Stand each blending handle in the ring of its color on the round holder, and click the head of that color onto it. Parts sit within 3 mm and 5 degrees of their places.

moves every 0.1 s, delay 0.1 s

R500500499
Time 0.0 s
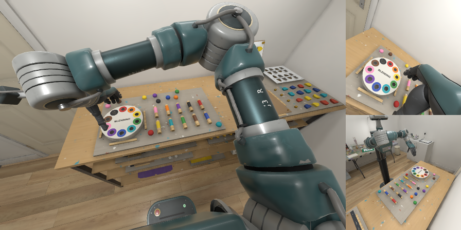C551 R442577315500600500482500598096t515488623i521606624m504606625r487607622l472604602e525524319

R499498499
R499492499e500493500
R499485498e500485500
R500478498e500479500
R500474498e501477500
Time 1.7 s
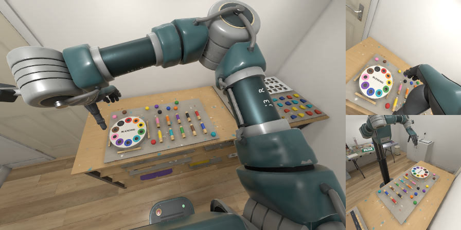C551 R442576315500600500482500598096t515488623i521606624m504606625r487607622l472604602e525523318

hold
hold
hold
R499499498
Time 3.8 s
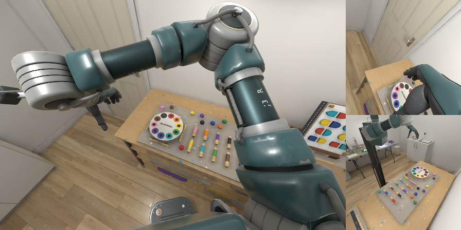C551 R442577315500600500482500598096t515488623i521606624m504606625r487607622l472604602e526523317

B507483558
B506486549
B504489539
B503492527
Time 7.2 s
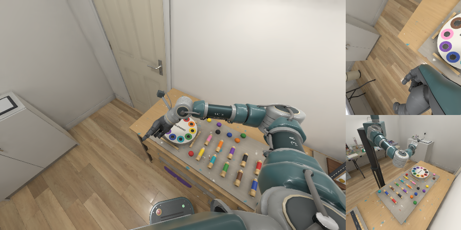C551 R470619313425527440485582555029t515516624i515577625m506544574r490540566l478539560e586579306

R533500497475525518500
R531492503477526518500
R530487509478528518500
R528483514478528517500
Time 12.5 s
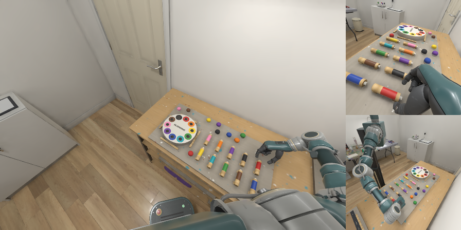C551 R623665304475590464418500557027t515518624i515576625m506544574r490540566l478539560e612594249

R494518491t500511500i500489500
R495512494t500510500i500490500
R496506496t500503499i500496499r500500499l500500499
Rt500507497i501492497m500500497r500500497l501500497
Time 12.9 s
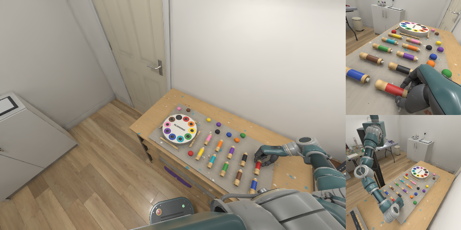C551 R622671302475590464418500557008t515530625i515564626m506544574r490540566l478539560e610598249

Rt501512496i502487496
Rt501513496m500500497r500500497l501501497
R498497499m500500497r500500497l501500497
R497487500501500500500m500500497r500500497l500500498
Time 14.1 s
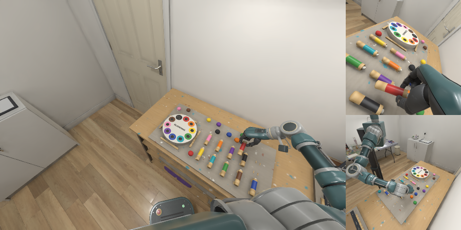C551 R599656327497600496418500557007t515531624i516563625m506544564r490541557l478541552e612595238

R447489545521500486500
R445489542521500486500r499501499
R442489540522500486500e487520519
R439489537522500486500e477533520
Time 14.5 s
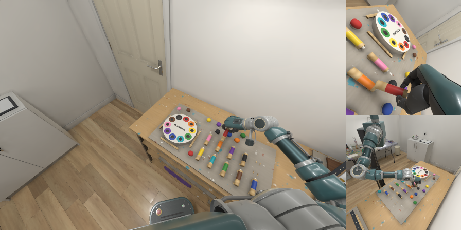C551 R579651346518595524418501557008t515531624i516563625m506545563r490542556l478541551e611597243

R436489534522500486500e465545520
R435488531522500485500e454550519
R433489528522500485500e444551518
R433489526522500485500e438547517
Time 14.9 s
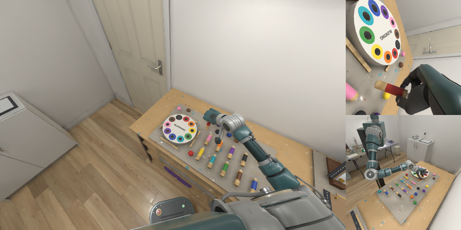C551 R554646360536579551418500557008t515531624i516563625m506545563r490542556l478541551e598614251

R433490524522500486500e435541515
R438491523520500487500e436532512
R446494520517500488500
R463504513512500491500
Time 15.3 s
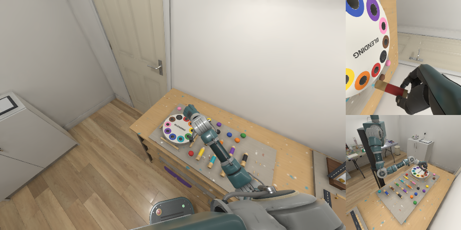C551 R529642371548553569418499557008t515531624i516563625m506545563r490542556l478541551e572631257

R480513505507499495500
R493512500
hold
hold
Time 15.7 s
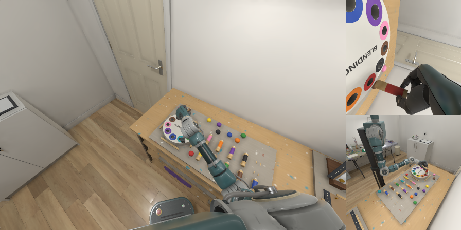C551 R522645374551544574418500557008t515531624i516563625m506545563r490542556l478541551e560635257

hold
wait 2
R500500500
R501500500
hold
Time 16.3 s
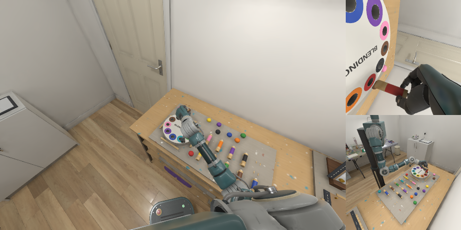C551 R522645374551544574418500557008t515531624i516563625m506545563r490542556l478541551e560635257

hold
hold
R500501498498501501500
R500504497496501503500
R500508497
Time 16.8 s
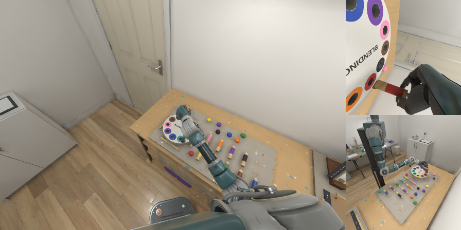C551 R522646374551545573418500557008t515531624i516563625m506545563r490542556l478541551e560635257

R500513498
R499517498t502511497i502488496r500501499
R499518499
R499519498
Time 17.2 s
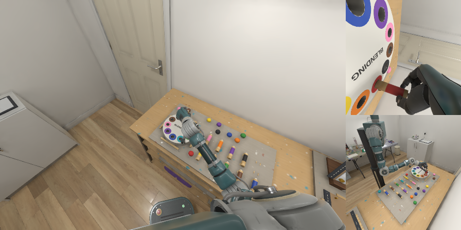C551 R522650374550548572418499557007t514531623i516563625m506545563r490542556l478541551e560635256

R500512499t501507498i501494498
R499506499i500497499
Rt498494503i498507503m500499511r500498510l501498509
Rt499496502i499505502l501498508
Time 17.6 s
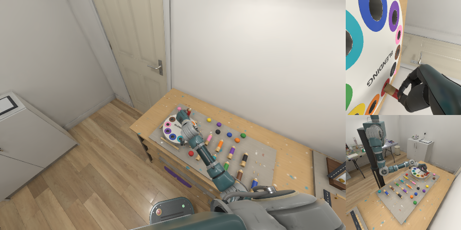C551 R523656374550548572418500557000t517541621i517553622m506545563r490543556l478541551e558636255

Rt499495503i499506503
Rt500501500i500501500
Rt500498501i500501501l500500501
hold
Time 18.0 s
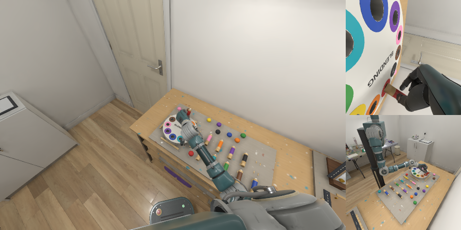C551 R522656374550548572418500557001t515535624i516559625m506544574r490541566l479539560e558636255

R500498499499500501500t500494500i499505500
R500495500496500503500t500489500i499510500
R501491502492500505500t500485500i499515500
R502487503489500508500t500486500i500514500
R503484504486500510500
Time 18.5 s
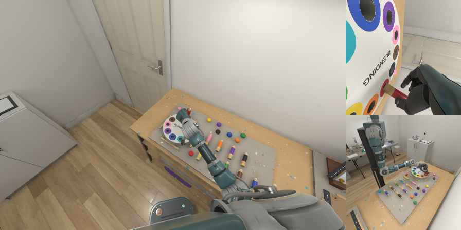C551 R523655374548554569418500558016t515525624i515569625m506544574r490541566l478539560e561634258

R503482504484500511500
R503482504484500511500
R503483504485499511500
R503485504486499510500
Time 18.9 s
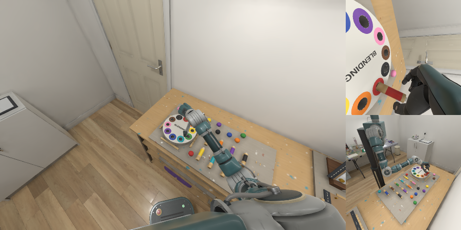C551 R524649376539574555418500558029t515517624i516577625m506544574r490541566l478539560e566630268

R502488503489500508500
R501492501493500505500
R500496499
R500498499499500501500
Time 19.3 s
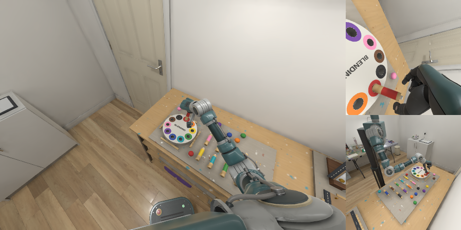C551 R525645377529585543418499557029t515516624i516577625m506544574r490541566l478539560e568626275

hold
R499499499
R499501500t500505500i500497500
R501507503t500510500i500491500
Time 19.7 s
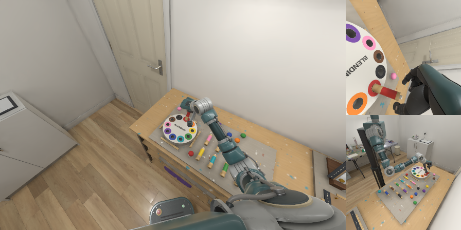C551 R525644377528586542418499557029t515516624i516577625m506544574r490541566l478539560e569625276

R504513506t500512500i500489500
R505516507t500511500i500489500
R504514506i500492500
R502509503t500503499i500496499l500500499
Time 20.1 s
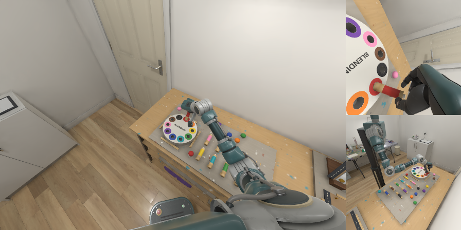C551 R526649379529586542418499557012t515528624i516566625m506544574r490541566l478539560e568625276

R500504501t499500500i500498500
Rt500502499i500497499
Rt501506498i501493498m500500498r500500498l501500499
Rt500501500i500499500m500499500r500500501l501500501
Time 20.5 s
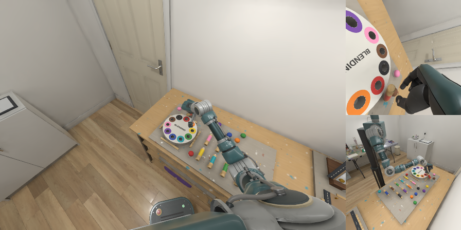C551 R527652380528586542418499557007t515531624i516562625m506544574r490541566l478539559e568625276

Rm500500501r500500501
Rt500503499i500497499m500500499r500500499l500500499
R499499498501500499500t500500501i500500501m500500501r500499500l500499500
R498499496503500497500t500501500i500499500m499500500l500499500
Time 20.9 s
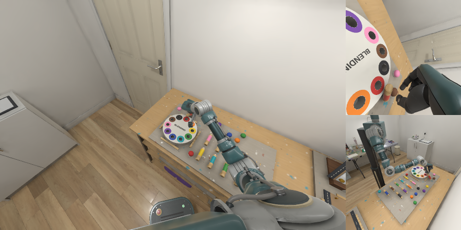C551 R527652380528586542418499557003t515534623i516559624m507544574r490541566l479539559e568625276

R496499494506500495500t499497501i499504501m500500501r500500501l500500501
R495498492510500493500t500501500i500499500
R494498491512500492500t501506499i501494499m500500499r500501499l500501499
R493499490513500491500t500499500i500501500m499500500r500500501l501500500
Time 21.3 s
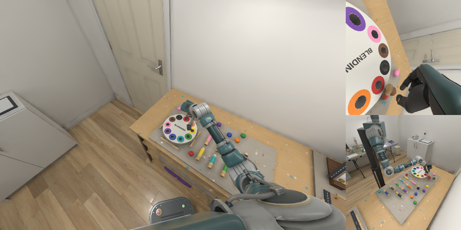C551 R526651379534580549418500557003t515533624i516560625m506544574r490540566l478539560e568627273

R492499490514500490500t500499501i500502501r500500501
R492500490514500490500i499503501m500500501
R493500490513500491500
R494501492511500492500
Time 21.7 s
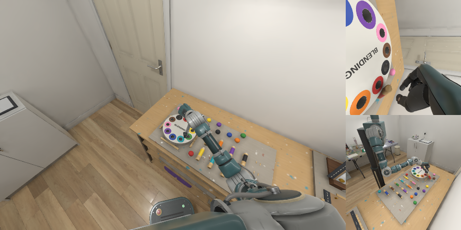C551 R524651376543565563418500557002t515534624i516559626m506544574r490540566l479539560e565631264

R495501493508500494500
R497500496505500496500
R498500497503500498500
hold
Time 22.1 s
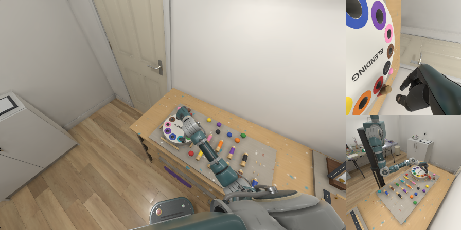C551 R523651374549553570418500557002t515534625i516559625m506544574r490540567l479539560e562634259

hold
hold
R501499501496501503500t500497500i500503500
R502500504492501506500t500491500i500509500
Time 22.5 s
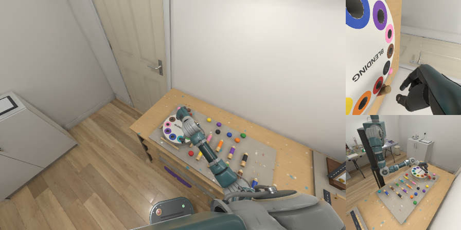C551 R522651374549552570418500557002t515534625i516559625m506544574r490540567l479539560e562634258

R504500507488501509500t500486500i500514500
R506501509484501512500t500485500i499515500
R507500510480501515500
R508501511479501516500
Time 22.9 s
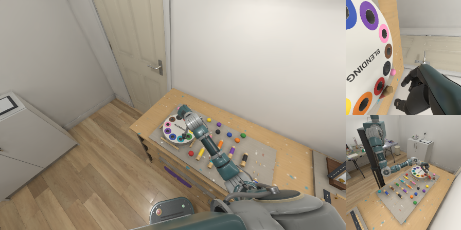C551 R524652376543568560419500558022t515521625i516573625m506544575r490540567l479539560e565631265

R508501512478501516500
R508502512478501516500
R508501512478502517500
R508502512479502517500
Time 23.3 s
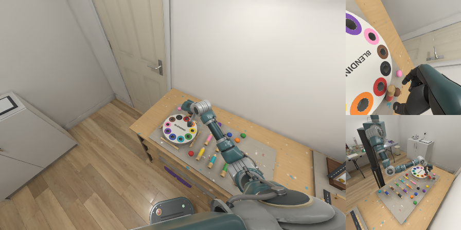C551 R527653381525590535420499560029t515516625i515577625m506544575r490540567l479539560e567625278

R508502512479502517500
R508503512479501516500
R507503511480501515500
R506503509483501513500
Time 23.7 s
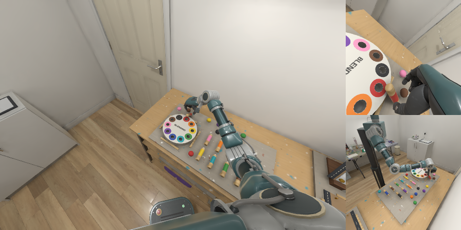C551 R530655385503600505422499563029t515516625i515577625m506544575r490540567l479539560e565618290

R504502507488501509500
R503501504492501506500
R501500501495500503500
hold
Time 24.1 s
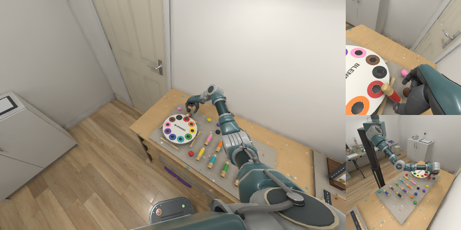C551 R531656387488598485423500564029t515516625i515577625m506544575r490540567l479539560e561610299

hold
hold
hold
hold
R498508497501498500500t500508500i500494500
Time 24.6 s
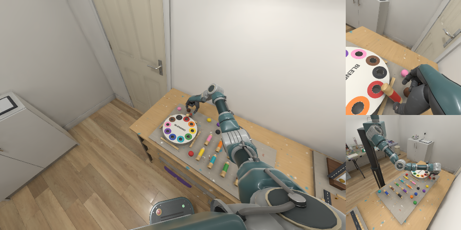C551 R532656388487598484423500563029t515516625i515577625m506544575r490540567l479539560e561609301

R496517495501496500500t500513500i500489500
R495522494500496500500t500514500i500488500
R495520495500497500500t500511500i501487500
R496513496t500504499i500495499m500500499r500500499
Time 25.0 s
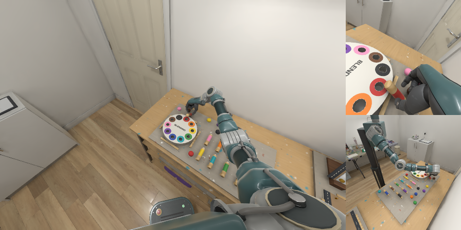C551 R531662386488598483420500560013t515528625i515568626m506543574r490540567l479539560e559610301

R498507497i500498500m500500499
Rt501506498i501494498
Rt501512497i501489497m500500497r500500497l500500498
Rt501514496i502486496
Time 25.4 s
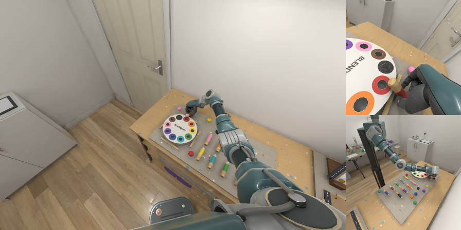C551 R530666386488598483419500559008t515530624i515564626m506544574r490540566l479539560e558610301

R499497498t500509498i501492498m500500497r500500497l501500497
R500487496502500499500t501507498i501493498m500500497r500500497
R505476492504500497500m500500497r500500497l501500497
R518473479506500496500m500500497r500500497
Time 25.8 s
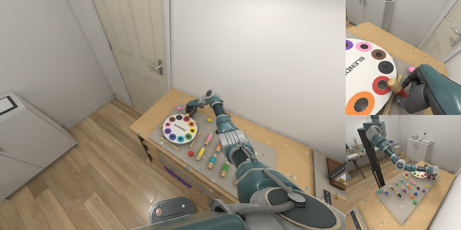C551 R530665385488598484419500559008t515531624i515563626m506544570r490540562l479539556e559611300

R532480463507500495500m500500497l500501498
R543490452508500494500t500509498i501492498m500500497r500501498e541520447
R547496448508500494500t501511497i502490497m500500497r500501498l500501498e540516442
R548500447508499495500t501512497i502489497
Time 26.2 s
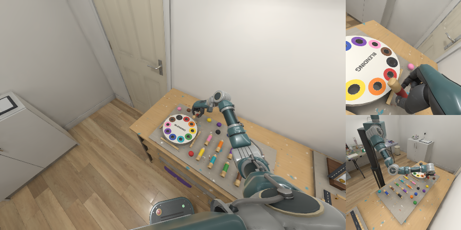C551 R542657373496600494419500559008t515530624i515563625m506544566r490540559l479540554e573618284

R548501447508499495500t501513496i502487496m500501498r500501498
R548501447507500494500t501515496i502486496l500501499
R548501447507500494500i502485495e527494436
R548501447507500494500m500500499r499501499l500501499e519493436
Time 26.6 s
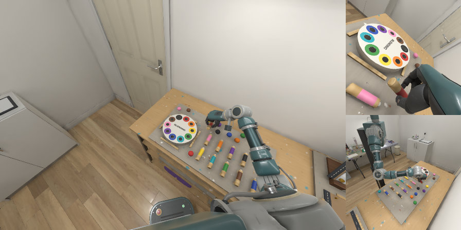C551 R562657353504600506419499559008t515531624i516563625m506545564r490541557l479540552e589620258

R548501447508499494500l500501499e513492436
R548501447508499494500r499501499e507490437
R548501447507500494500e500489439
R548502447507500494500e494489443
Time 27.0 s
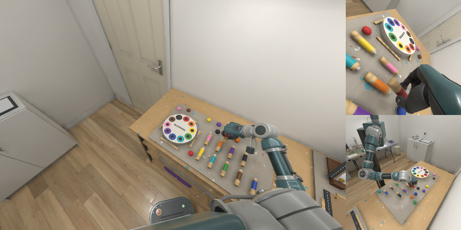C551 R582657332512598518418499558008t515531624i515563625m506545563r490542556l478542551e594617231

R548502447507500494500e490490447
R548502447508500494500e486490452
R547503449508500494500e484491459
R541511455507499494500e483495469
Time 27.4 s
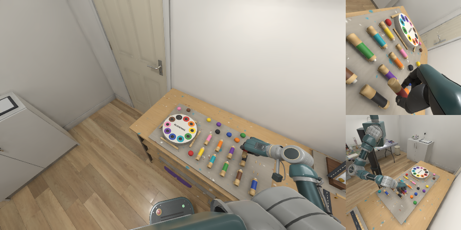C551 R603657311519594529418499558008t515531624i515562625m506545563r490543556l478542551e590613209

R533519463506499495500
R519524478504500496500
R507524491503500497500t501511497i502490497
R500516500t501509498i501491498
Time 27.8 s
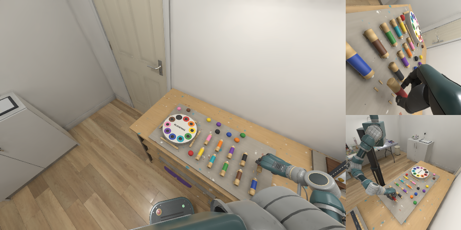C551 R618664296525589537418499557007t515531624i515562625m506545563r490543556l478542551e583612199

hold
hold
hold
hold
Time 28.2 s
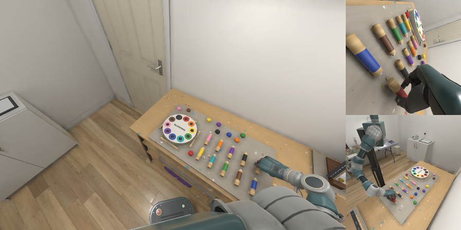C551 R618668296527588539418500557008t515531625i515563626m506545563r490543556l478542551e582614199

hold
R498500501
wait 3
R500502500499500500500
R500505499498500501500
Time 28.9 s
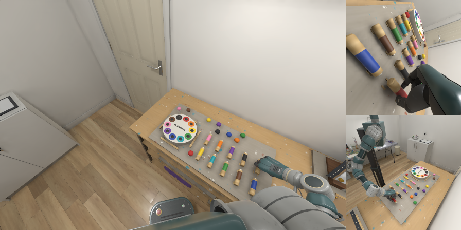C551 R618668296527588539418500557008t515531625i515563626m506545563r490543556l478542551e582614200

R500506499
R499505500
R499504500
hold
